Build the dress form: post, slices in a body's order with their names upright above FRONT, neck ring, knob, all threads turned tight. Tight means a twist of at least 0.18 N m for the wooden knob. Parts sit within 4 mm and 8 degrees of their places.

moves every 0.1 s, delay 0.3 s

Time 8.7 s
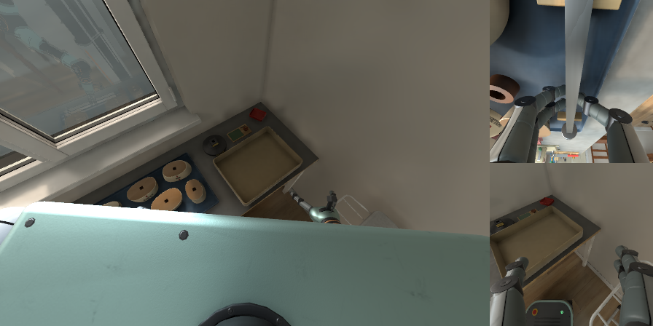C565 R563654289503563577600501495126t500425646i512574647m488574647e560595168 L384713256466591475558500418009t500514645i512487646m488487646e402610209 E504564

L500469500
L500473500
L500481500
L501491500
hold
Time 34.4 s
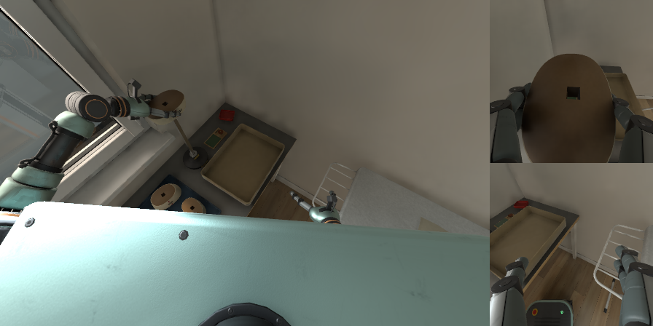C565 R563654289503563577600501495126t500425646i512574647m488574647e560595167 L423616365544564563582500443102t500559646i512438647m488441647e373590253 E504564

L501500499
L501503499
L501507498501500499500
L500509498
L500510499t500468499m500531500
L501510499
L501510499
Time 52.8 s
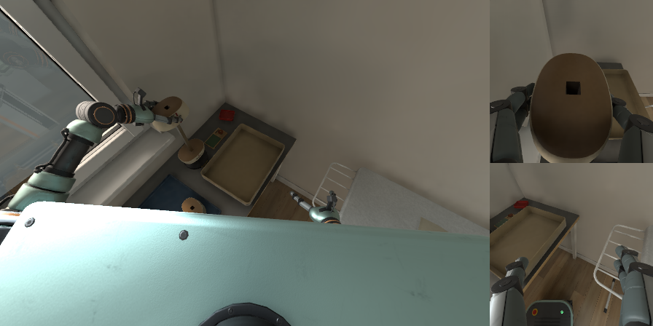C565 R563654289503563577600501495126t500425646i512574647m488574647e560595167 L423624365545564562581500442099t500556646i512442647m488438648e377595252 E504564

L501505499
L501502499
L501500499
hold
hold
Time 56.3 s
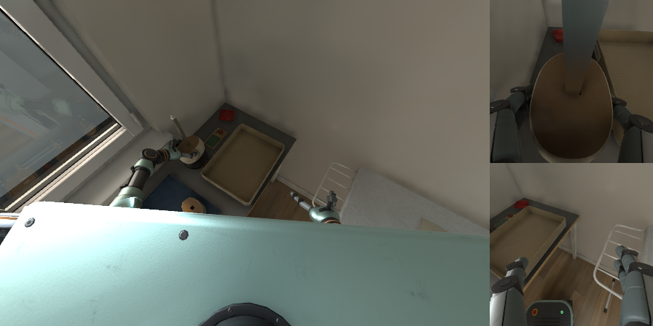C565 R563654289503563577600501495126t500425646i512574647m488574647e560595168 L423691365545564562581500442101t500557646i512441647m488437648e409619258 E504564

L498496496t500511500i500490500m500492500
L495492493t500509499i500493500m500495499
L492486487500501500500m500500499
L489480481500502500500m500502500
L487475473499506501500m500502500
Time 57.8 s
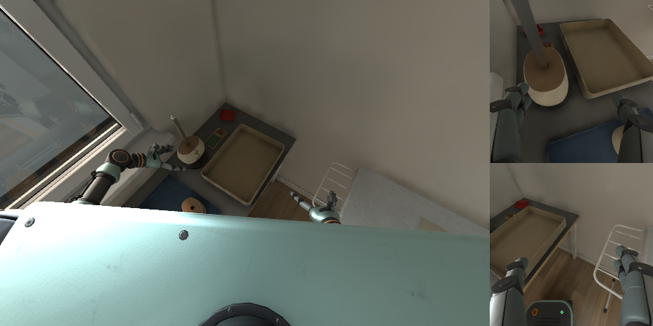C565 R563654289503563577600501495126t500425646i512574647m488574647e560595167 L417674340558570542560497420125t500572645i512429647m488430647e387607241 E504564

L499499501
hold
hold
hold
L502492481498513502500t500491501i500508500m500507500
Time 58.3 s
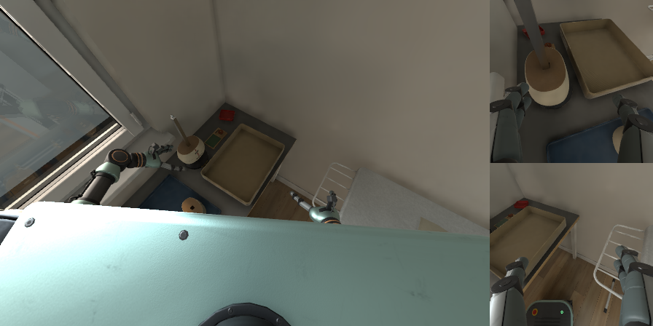C565 R563654289503563577600501495126t500425646i512574647m488574647e560595167 L416674341558570542560497420125t500572645i512429647m488430647e387607242 E504564

L504485462496527503500i500502500m500502500
L505486456496532503500t500487503i500509502m500509502
L507492459497533502500t500499499i500504499m500503499
L509499462498534501500i500503499
L511506467500533500500t500502499i500501499m500501499
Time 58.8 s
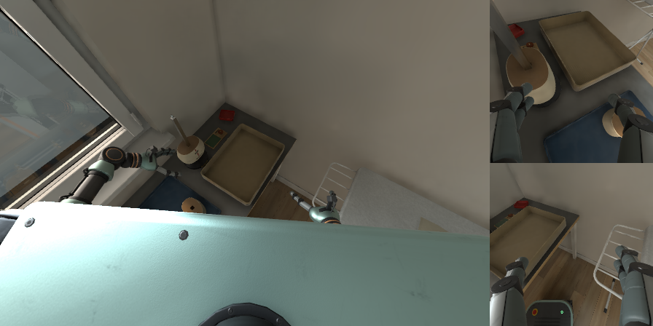C565 R563654289503563577600501495126t500425646i512574647m488574647e560595167 L417671331564573524540496408113t500564646i512433647m488434647e383604241 E504564

L511515468500533498500t500498500i500502500m500502500
L510523471500533497500t500493501i500507501m500507501
L509531472500533495500t500480502i500517502m500516502
L509536473500532494500t500498500i500502500m500502500
L508536476499529494500t500506499i500495499m500495499
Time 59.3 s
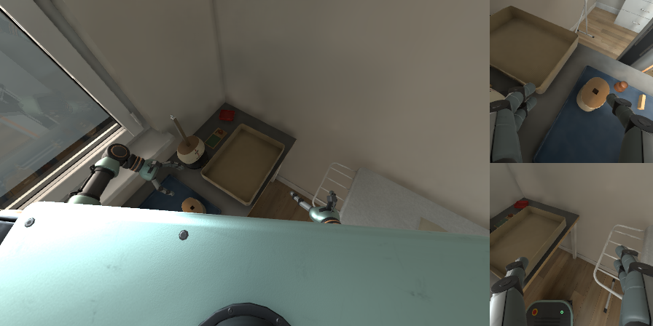C565 R563654289503563577600501495126t500425646i512574647m488574647e560595167 L421674311566573483481495402106t500562646i512439647m488439647e387607244 E504564

L506532481499524495500t500510498
L504524486499517496500m500496499
L502515490500511498500
L500508495500506499500
L500503497
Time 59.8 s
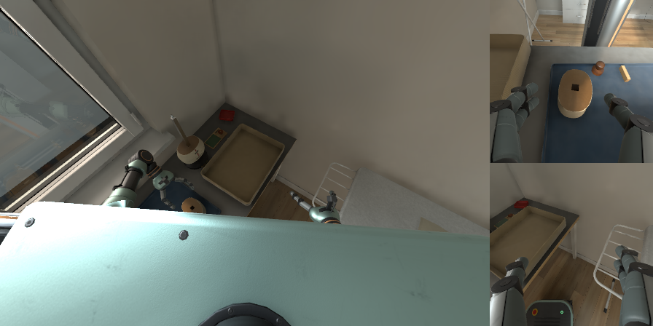C565 R563654289503563577600501495126t500425646i512574647m488574647e560595167 L425692298557565450435499424101t500560646i512441647m488441647e405617257 E504564

hold
hold
hold
L502505498
L505511495
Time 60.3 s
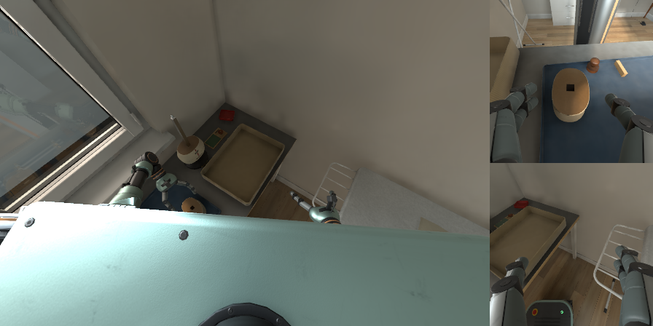C565 R563654289503563577600501495126t500425646i512574647m488574647e560595167 L425695296554564446429500429103t500561645i512441647m488441647e409618261 E504564

L509518492
L510523491
L511525490
L511523490501499501500
L508519492
L506514494
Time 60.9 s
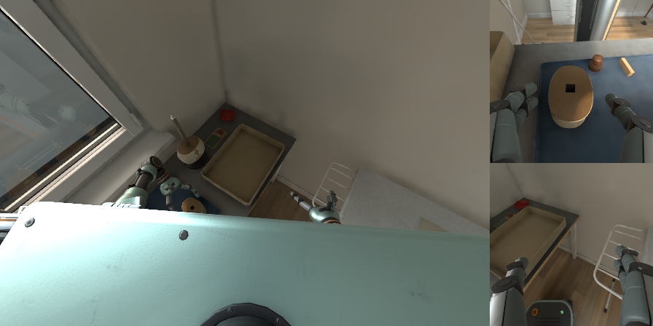C565 R563654289503563577600501495126t500425646i512574647m488574647e560595167 L428703293555564446430500429103t500561645i512441647m488441647e412619262 E504564

L504510496500500500500
L503506497
hold
hold
hold
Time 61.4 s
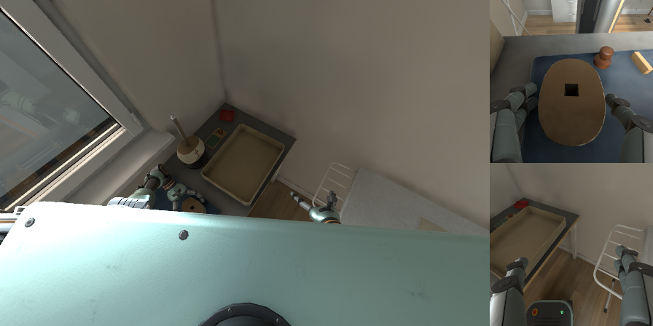C565 R563654289503563577600501495126t500425646i512574647m488574647e560595167 L432712289555564447430500428103t500561645i512441647m488441647e417619266 E504564

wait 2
Lt500494500i500504500m500505500
hold
Li500504500m500505500
Li500504500m500505500
Lt500499500i500504500m500505500
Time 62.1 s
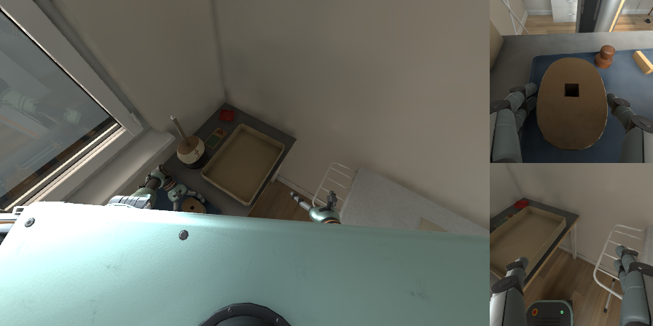C565 R563654289503563577600501495126t500425646i512574647m488574647e560595167 L432713289555565447430500428101t500559645i512441647m488442647e417619267 E504564

Lt500498500i500504500m500505500
Lt500497500i500505500m500505500
Lt500497500i500505500m500505500
Lt500497500i500505500m500505500
Lt500497500i500505500m500505500
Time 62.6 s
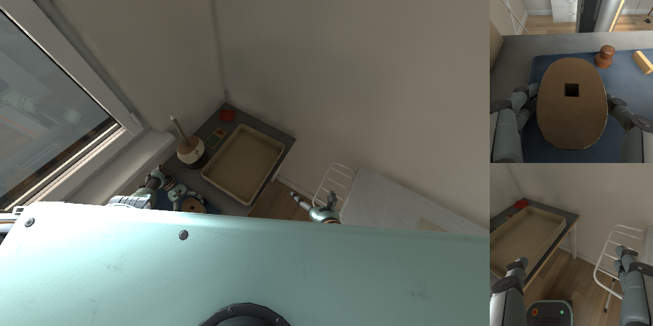C565 R563654289503563577600501495126t500425646i512574647m488574647e560595167 L432713289555565447430500428088t500554645i512448647m488450647e417619267 E504564

Lt500496500i500505500m500499500
Lt500496500i500505500m500498500
Lt500501500i500505500
Lt500500501i500501500m500501500
Lt500487500i500509500m500510500
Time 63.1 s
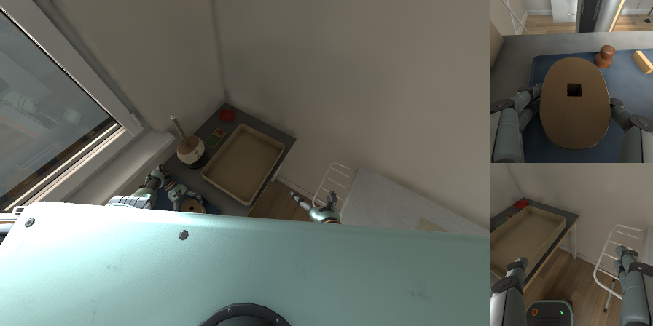C565 R563654289503563577600501495126t500425646i512574647m488574647e560595167 L432713289555565447430500428078t500550645i512455647m488454647e417619267 E504564

Lt500473497i500518498m500520498
Lt500465493i500526495m500526496
Lt500468493
L500497500t500466493i500528495m500528496
L500493500
L500485500t500467493
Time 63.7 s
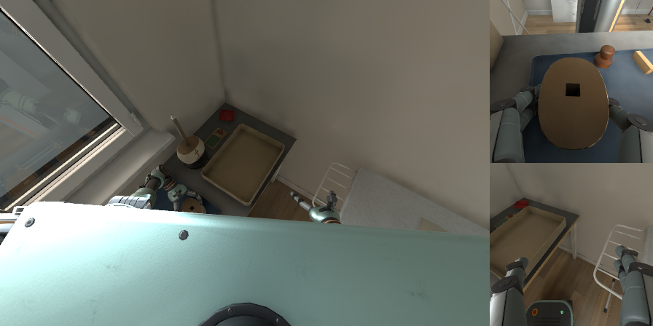C565 R563654289503563577600501495126t500425646i512574647m488574647e560595167 L432713289555565447430500428072t500546645i512457647m488455647e417619267 E504564

L500474500
L500470499
L500473498
L501482499
hold
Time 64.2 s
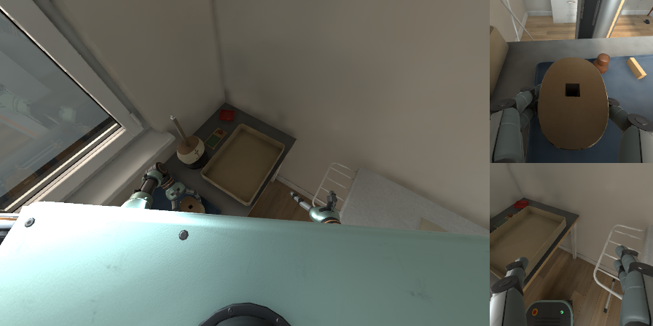C565 R563654289503563577600501495126t500425646i512574647m488574647e560595167 L432705289554565447430500428072t500545645i512457647m488455647e414620259 E504564

hold
hold
hold
hold
hold
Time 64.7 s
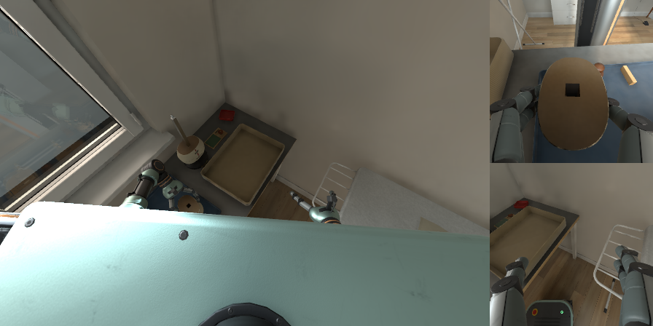C565 R563654289503563577600501495126t500425646i512574647m488574647e560595167 L432699289555565447430500428072t500545645i512457647m488455647e411620253 E504564

L501499499
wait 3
L500493502500498500500
L499485505500496500500
L498473509500494500500
L498463514500491500500
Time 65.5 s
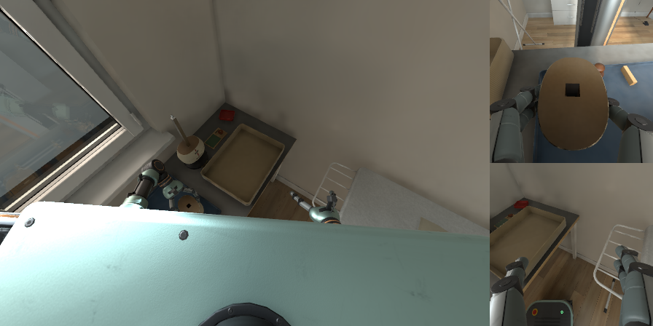C565 R563654289503563577600501495126t500425646i512574647m488574647e560595167 L432699289555564447430500428072t500545645i512457647m488455647e411620253 E504564

L497453518500487500500
L496446521500485500500
L496443523500484499500
L496443525500483499500
L496446525500483499500
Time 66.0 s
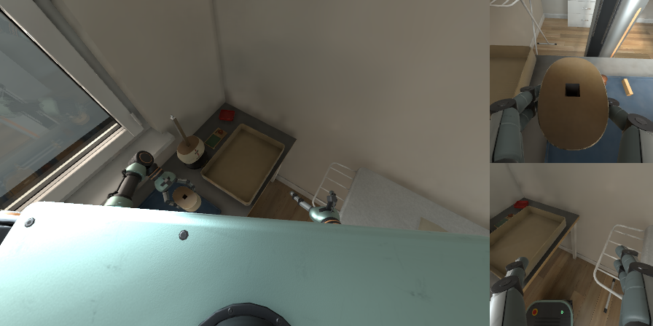C565 R563654289503563577600501495126t500425646i512574647m488574647e560595167 L431681296562565457443500418072t500545645i512457647m488455647e403617248 E504564

L496445527500482500500
L496448528500481500500
L496447530500479499500
L496449532500478499500
L496450534501476499500
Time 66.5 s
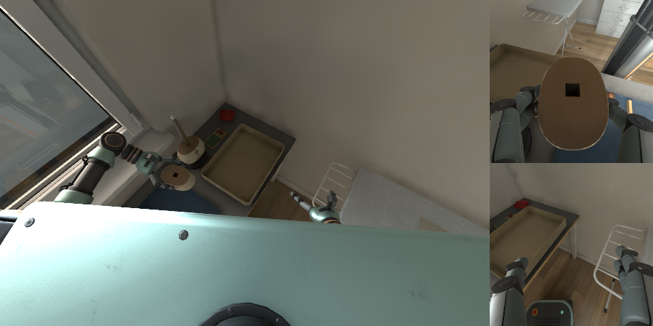C565 R563654289503563577600501495126t500425646i512574647m488574647e560595167 L429652311572566479472500404072t500545645i512457647m488455647e383603245 E504564

L496455536501475500500
L496458539500473500500
L496464543500471500500
L496471544501470500500
L497479545501470500500
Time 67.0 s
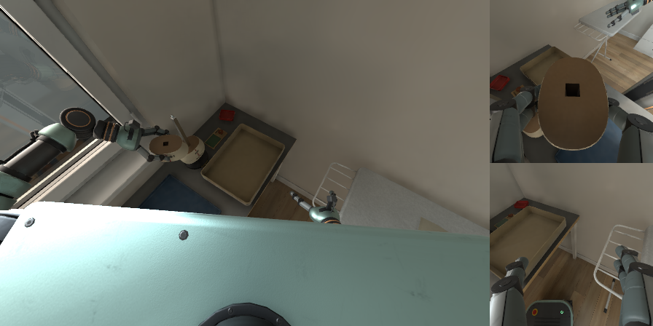C565 R563654289503563577600501495126t500425646i512574647m488574647e561595167 L427626330575566511514501401072t500545645i512457647m488455647e365576247 E504564

L498487543501471500500
L498493541501472500500
L498498536500476500500
L499501528500481500500
L500502518500487500500
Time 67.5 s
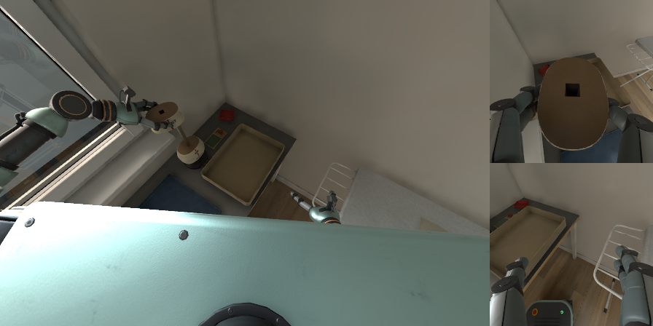C565 R563654289503563577600501495126t500425646i512574647m488574647e560595167 L424614354558566548562501422072t500545645i512457647m488455647e363571251 E504564

L501502509501493501500
L501501503501497501500
L501499499500498500500
L500498498500499500500
L500499499
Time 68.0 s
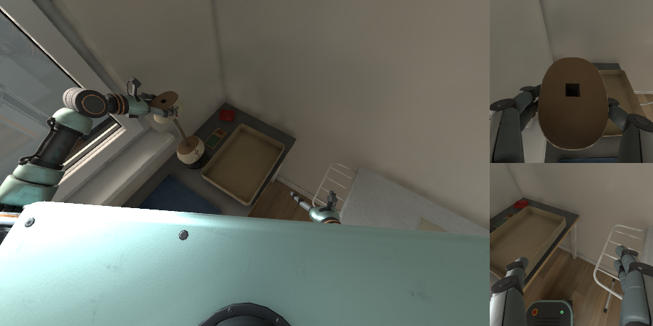C565 R563654289503563577600501495126t500425646i512574647m488574647e560595167 L423615365545566561580501440072t500545645i512457647m488455647e374590255 E504564

hold
hold
L502500499
L501502498
L501505498501500500500
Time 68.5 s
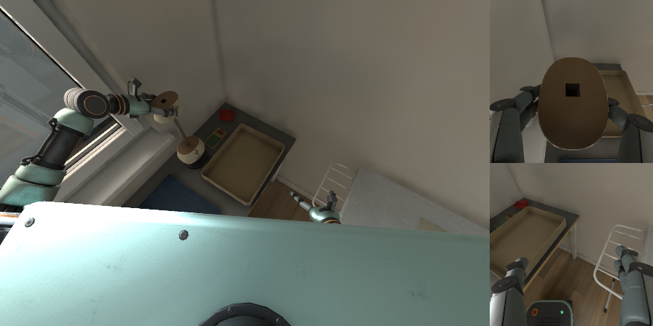C565 R563654289503563577600501495126t500425646i512574647m488574647e560595167 L423616365544566561581501441072t500545645i512457647m488455647e374591255 E504564

L501508498501499499500
L501510498
L501511499
L501510499
L501509499
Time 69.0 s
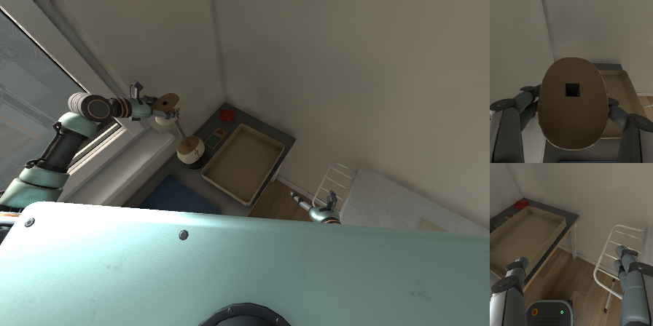C565 R563654289503563577600501495126t500425646i512574647m488574647e560595167 L423619365544565562581501442072t500545645i512457647m488455647e375592254 E504564

L501508499
L501508499
L501507499
L501506499
L501505499
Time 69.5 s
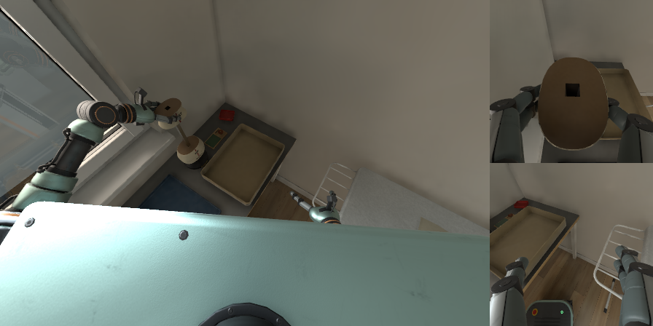C565 R563654289503563577600501495126t500425646i512574647m488574647e560595167 L423624365544565562581501442072t500545645i512457647m488455647e377596252 E504564

L501503499
L501501499
hold
hold
hold
